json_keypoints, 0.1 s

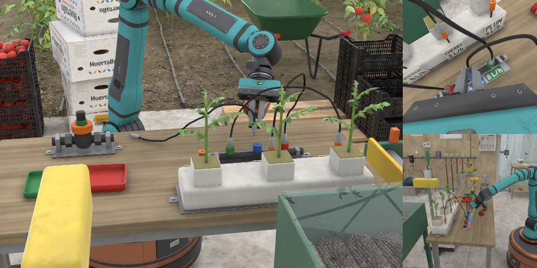R 638 504 104, 70 -10 -71, -14 -99 0, 11. Camera 1975 479 705, -90 -8 -43, -9 100 -1
{"arm": {"points": [554.7, 515.5, 189.3, 640.5, 519.2, 104.0, 636.2, 488.6, 104.0]}}

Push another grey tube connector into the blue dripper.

{"arm": {"points": [554.7, 515.5, 189.4, 639.7, 513.8, 104.0, 636.9, 494.0, 104.0]}}
